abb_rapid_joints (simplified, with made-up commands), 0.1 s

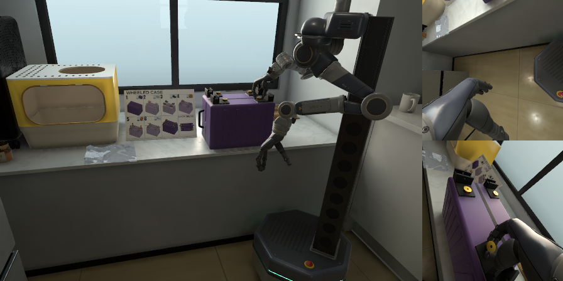R joints 52 54 -102 129 18 -97 77, 384 -131 961, 0 1 -100, 99 -13 0, 19, tips 15 30 124, 24 64 125, 6 64 125, -11 43 56, -22 42 51. L joints -13 -57 17 129 0 -63 -1, 128 306 812, -44 26 -86, -90 -4 44, 96, tips 15 12 123, 21 -106 124, 4 -106 125, -13 -107 122, -28 -104 102. Torso joints 638. Base. Camera -150 1357 1392, 44 -80 -41, -87 -50 3
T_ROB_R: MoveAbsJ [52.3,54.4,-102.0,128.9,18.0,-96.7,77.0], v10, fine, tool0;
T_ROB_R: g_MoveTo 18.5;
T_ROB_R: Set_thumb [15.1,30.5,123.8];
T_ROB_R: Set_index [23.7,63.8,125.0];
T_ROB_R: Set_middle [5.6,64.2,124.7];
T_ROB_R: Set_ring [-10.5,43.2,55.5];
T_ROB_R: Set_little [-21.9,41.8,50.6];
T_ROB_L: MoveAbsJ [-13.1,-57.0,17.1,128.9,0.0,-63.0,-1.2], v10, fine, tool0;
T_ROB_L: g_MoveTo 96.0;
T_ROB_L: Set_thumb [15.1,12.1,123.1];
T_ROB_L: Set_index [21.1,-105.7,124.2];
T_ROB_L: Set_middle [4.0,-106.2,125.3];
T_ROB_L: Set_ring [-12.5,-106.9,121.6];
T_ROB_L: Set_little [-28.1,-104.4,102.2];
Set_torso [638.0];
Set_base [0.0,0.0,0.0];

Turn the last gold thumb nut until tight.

T_ROB_R: MoveAbsJ [51.8,54.3,-101.7,128.7,18.1,-97.5,77.0], v20, fine, tool0;
T_ROB_R: g_MoveTo 3.4;
T_ROB_R: Set_thumb [17.1,46.5,118.8];
T_ROB_R: Set_index [22.7,54.8,122.0];
T_ROB_R: Set_middle [5.6,56.2,121.7];
T_ROB_R: Set_ring [-10.8,43.5,55.3];
T_ROB_R: Set_little [-21.3,41.3,51.1];
